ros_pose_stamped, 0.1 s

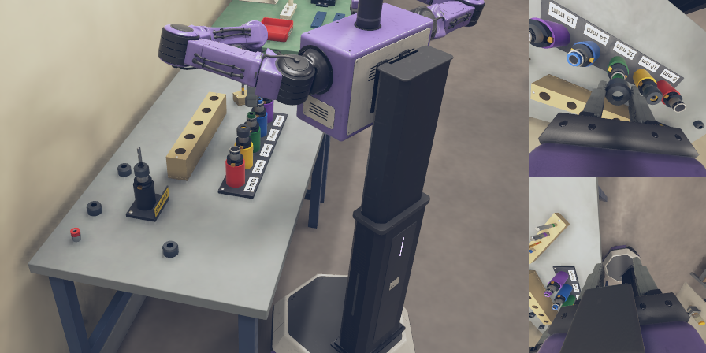R 391 -421 273, 0 0 -100, -68 -73 0, 54. L 394 89 195, 0 1 -100, -77 64 1, 41. Base. Camera -848 1182 1125, 59 -55 -60, -67 -74 1
right_pose: {position: {x: 0.3905, y: -0.4209, z: 0.2729}, orientation: {x: -0.931, y: 0.365, z: 0.001, w: 0.002}}
right_gripper: {position: 0.0536}
left_pose: {position: {x: 0.3943, y: 0.0886, z: 0.1949}, orientation: {x: -0.427, y: 0.904, z: 0.006, w: 0.001}}
left_gripper: {position: 0.0415}
base: {forward: 0.0000, left: 0.0000, turn_left: 0.000}

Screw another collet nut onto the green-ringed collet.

right_pose: {position: {x: 0.3900, y: -0.4196, z: 0.2733}, orientation: {x: -0.931, y: 0.365, z: 0.001, w: 0.001}}
left_pose: {position: {x: 0.3924, y: 0.0881, z: 0.1886}, orientation: {x: -0.434, y: 0.901, z: 0.001, w: 0.001}}
left_gripper: {position: 0.0315}
